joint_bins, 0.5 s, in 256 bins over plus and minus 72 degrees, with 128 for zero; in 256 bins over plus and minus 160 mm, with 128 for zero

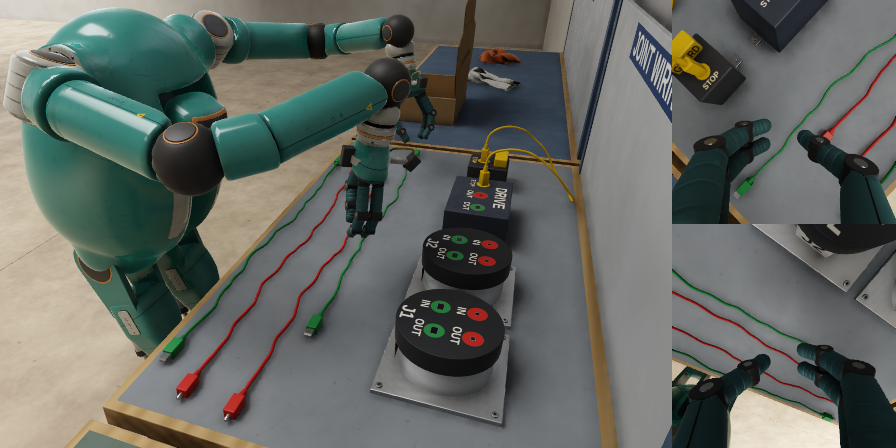R joints 84 38 -52 76 84 -112 111, 505 -131 115, -17 -6 -98, 54 -84 -5, 29, tips 0 -24 145, 12 22 146, -12 22 146. L joints 56 72 -33 100 84 -84 75, 517 315 116, 26 -19 -95, -77 -64 -8, 28, tips 0 23 145, 12 -22 147, -12 -22 147. Torso joints 476. Base. Camera 719 -854 539, -28 82 -49, 95 32 -1

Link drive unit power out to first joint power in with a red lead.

131 168 103 155 141 145 74 58 128 128 128 128 128 128 128 128 128 145 118 114 126 125 103 113 58 128 128 128 128 128 128 128 128 128 128 128 128 128
